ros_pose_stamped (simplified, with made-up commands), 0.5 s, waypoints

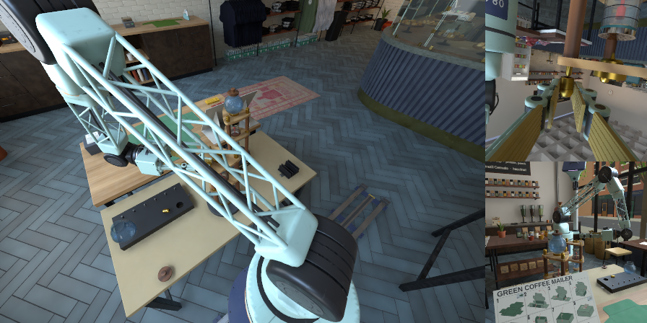R 498 1 1127, -68 -73 -8, 73 -68 0, 22. Base. Camera 42 163 1661, 53 -40 -75, -60 -80 0
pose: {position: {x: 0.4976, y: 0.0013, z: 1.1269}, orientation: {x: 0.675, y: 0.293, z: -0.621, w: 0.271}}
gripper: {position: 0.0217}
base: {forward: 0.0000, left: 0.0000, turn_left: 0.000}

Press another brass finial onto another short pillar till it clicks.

pose: {position: {x: 0.4975, y: 0.0011, z: 1.1154}, orientation: {x: 0.675, y: 0.293, z: -0.621, w: 0.271}}
gripper: {position: 0.0000}
base: {forward: 0.0000, left: 0.0006, turn_left: 0.000}
